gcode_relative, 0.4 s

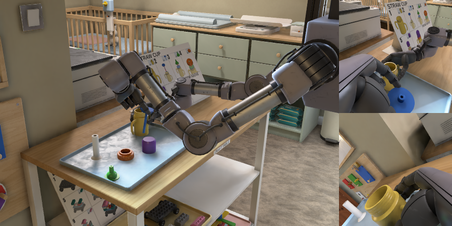R 658 182 62, -23 93 -28, 97 24 0, 53, tips 15 13 124, 24 81 125, 5 81 125, -14 81 122, -34 77 110. L 553 283 167, -37 -43 -82, -82 57 7, 29, tips 15 -15 124, 23 -74 126, 5 -45 64, -12 -42 57, -28 -39 52. Base. Camera -207 1194 631, 54 -75 -38, -81 -59 1

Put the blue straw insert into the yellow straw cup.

T1 G91 G1 X0.0 Y0.0 Z0.0 A0.0 B0.0 C0.0 S38.3
T2 G91 G1 X66.9 Y-55.8 Z32.0 A-4.7 B4.4 C6.6 S13.4
